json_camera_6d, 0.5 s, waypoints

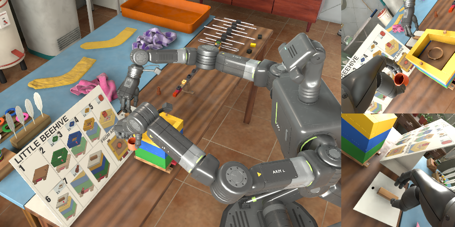R -169 -27 1476, 0 74 67, -48 59 -65, 36, tips 15 21 125, 24 72 125, 6 72 125, -10 40 66, -22 39 60. L -130 96 1170, 0 75 66, 61 53 -59, 30, tips 15 -23 124, 24 -68 126, 7 -68 125, -10 -41 58, -21 -40 53. Base. Camera 1050, 0 -75 -67
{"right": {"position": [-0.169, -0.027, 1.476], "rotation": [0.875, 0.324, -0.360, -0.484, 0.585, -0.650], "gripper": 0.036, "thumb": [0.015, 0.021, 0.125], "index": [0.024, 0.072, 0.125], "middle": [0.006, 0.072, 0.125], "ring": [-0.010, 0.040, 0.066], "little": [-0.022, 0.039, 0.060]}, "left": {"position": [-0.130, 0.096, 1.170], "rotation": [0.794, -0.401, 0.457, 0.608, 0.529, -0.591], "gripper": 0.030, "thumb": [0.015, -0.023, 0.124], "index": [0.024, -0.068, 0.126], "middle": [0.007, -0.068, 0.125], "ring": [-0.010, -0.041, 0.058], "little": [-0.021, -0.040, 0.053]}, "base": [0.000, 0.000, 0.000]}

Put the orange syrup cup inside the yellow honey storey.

{"right": {"position": [-0.169, -0.028, 1.476], "rotation": [0.875, 0.324, -0.360, -0.484, 0.585, -0.650], "gripper": 0.036, "thumb": [0.015, 0.021, 0.124], "index": [0.024, 0.072, 0.125], "middle": [0.006, 0.072, 0.125], "ring": [-0.010, 0.040, 0.066], "little": [-0.022, 0.039, 0.060]}, "left": {"position": [-0.062, 0.006, 1.207], "rotation": [0.905, -0.280, 0.321, 0.426, 0.600, -0.678], "gripper": 0.016, "thumb": [0.017, -0.038, 0.121], "index": [0.023, -0.059, 0.124], "middle": [0.006, -0.061, 0.123], "ring": [-0.010, -0.042, 0.056], "little": [-0.021, -0.041, 0.051]}, "base": [0.000, 0.000, 0.000]}
